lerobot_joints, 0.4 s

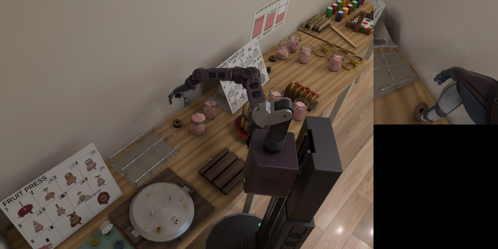R joints 112 87 -125 78 121 -42 -10, 463 -484 169, 4 35 -94, 99 -13 0, 69, tips 12 -1 105, 20 80 105, 5 80 105, -8 33 56, -18 33 50. Torso joints 641. Base. Camera 258 716 1331, 9 -67 -74, -99 -13 0
{"j1.pos": 111.6, "j2.pos": 87.4, "j3.pos": -125.3, "j4.pos": 78.2, "j5.pos": 120.7, "j6.pos": -41.8, "j7.pos": -10.0, "grip.pos": 85, "thumb_x.pos": 12.4, "thumb_y.pos": -1.4, "thumb_z.pos": 104.5, "index_x.pos": 20.3, "index_y.pos": 79.9, "index_z.pos": 105.4, "middle_x.pos": 5.0, "middle_y.pos": 79.8, "middle_z.pos": 105.1, "ring_x.pos": -8.3, "ring_y.pos": 33.4, "ring_z.pos": 55.7, "little_x.pos": -17.8, "little_y.pos": 32.5, "little_z.pos": 49.8, "t1.pos": 641.5, "forward.pos": 0.0, "left.pos": 0.0, "turn_left.pos": 0.0}

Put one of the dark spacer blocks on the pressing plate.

{"j1.pos": 88.7, "j2.pos": 79.1, "j3.pos": -123.8, "j4.pos": 68.0, "j5.pos": 150.8, "j6.pos": -28.8, "j7.pos": -36.3, "grip.pos": 84, "thumb_x.pos": 12.5, "thumb_y.pos": -2.0, "thumb_z.pos": 104.0, "index_x.pos": 19.9, "index_y.pos": 80.3, "index_z.pos": 104.9, "middle_x.pos": 5.0, "middle_y.pos": 80.0, "middle_z.pos": 105.1, "ring_x.pos": -8.3, "ring_y.pos": 33.5, "ring_z.pos": 55.7, "little_x.pos": -17.5, "little_y.pos": 32.5, "little_z.pos": 50.6, "t1.pos": 641.5, "forward.pos": 0.0, "left.pos": 0.0, "turn_left.pos": 0.0}
